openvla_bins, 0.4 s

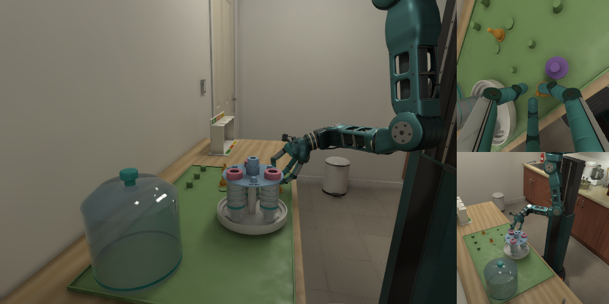R 177 89 923, -54 80 28, 84 53 11, 22, tips 0 -19 152, 17 10 153, -17 10 153. Base. Camera 421, -1 -96 -30

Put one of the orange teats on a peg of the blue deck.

127 137 129 128 129 128 11 128 133 128 124 125 128 132 125 128 128 128 128
